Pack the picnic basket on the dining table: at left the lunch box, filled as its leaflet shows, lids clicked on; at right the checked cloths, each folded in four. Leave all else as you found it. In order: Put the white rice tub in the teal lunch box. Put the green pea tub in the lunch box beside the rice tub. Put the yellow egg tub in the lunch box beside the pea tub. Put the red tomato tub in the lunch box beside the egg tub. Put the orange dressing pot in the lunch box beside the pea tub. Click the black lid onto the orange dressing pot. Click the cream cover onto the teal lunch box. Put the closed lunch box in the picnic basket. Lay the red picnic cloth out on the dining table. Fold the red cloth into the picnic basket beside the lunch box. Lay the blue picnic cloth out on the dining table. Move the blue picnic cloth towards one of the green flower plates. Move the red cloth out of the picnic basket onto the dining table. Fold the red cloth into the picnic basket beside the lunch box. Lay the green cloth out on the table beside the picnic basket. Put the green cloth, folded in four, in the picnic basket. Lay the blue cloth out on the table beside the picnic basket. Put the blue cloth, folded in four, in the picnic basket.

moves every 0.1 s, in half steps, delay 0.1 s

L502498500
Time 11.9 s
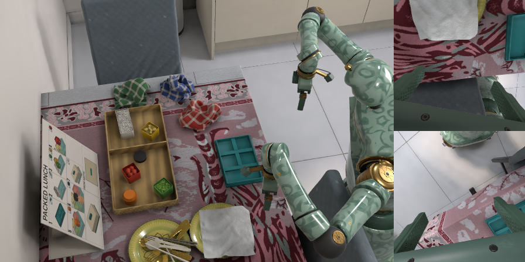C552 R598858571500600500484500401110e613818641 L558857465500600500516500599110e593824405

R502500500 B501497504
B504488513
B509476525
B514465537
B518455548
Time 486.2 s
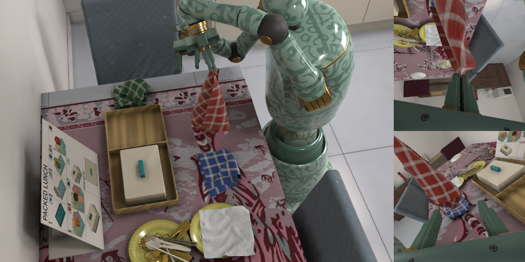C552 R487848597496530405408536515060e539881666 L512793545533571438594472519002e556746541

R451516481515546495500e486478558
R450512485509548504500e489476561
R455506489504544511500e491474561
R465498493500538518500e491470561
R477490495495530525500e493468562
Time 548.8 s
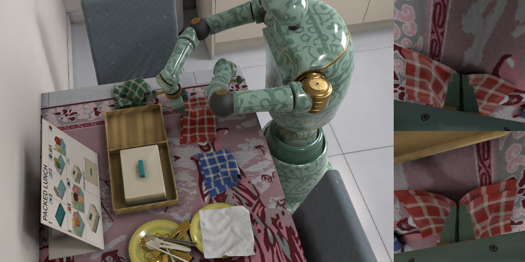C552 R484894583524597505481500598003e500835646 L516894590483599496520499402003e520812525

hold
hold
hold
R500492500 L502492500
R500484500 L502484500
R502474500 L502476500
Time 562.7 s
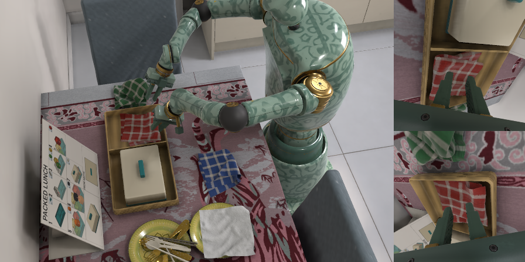C552 R450882591457585468585549517023e503835675 L457882553449585507415450482022e528801501

R500522500e498534500 L500522500e497548483
R500540500e498562500 L500540500500500498500e495576474
R500546500e496570499 L500546500e493584474
R500536500500500500500e494562501 L500538500e495574474
R502522500e494548501 L502522500500500502500e496560479
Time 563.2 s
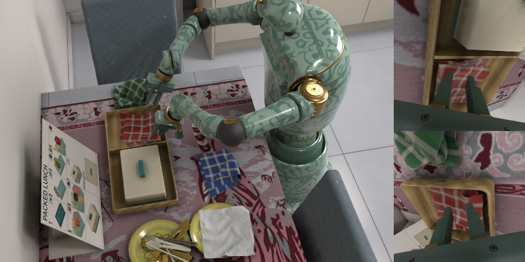C552 R450891591458585468585549517023e502848675 L457892553450586507414451482022e527819495

R502504500e498526500 L502504500e501536486
Le503514495
L502496500
hold
hold
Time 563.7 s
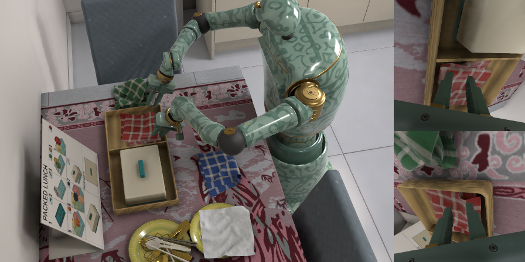C552 R450892591458585468585549517023e502852675 L457892553449586507415451482022e527823493

L491500502498494502495
L479498504493488503491
L464498507489484502500
L455500509487480503496
L453498508485476503500
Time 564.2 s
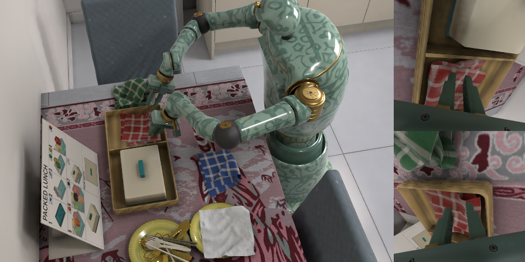C552 R450892591458585468585549517023e502852675 L450892555447585496418448476009e522823503

L453496508485476503500
L453498508487478503500
L456502507491482504500
L458504505493490503500
L460506504496496501491
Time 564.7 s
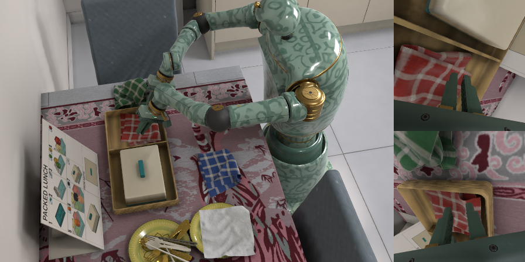C552 R450892591458585468585549517023e502852675 L438893557448582478424443468009e517825521

L460508504
L460510504500500502500
L462512504
L465512503
L471512502
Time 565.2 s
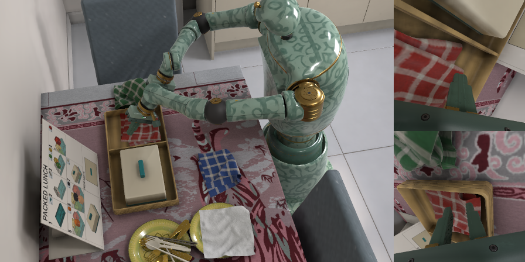C552 R450892591458585468585549517023e502852675 L427896558448582477424443468000e516832534

L479514502
L488516499
L492518498
L496516499
L498510500
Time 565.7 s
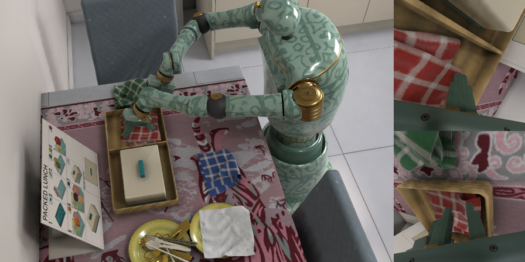C552 R450892591458585468585549517023e502852675 L424900558447582477425443468000e518837544

L500504500
hold
hold
hold
L500498500
hold
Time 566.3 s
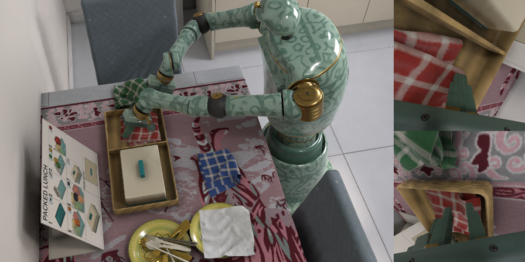C552 R450892591458585468585549517023e502852675 L423901558447582477425442468000e518838545

L502502500
L500504500
L500506500
L502506502
L500506500
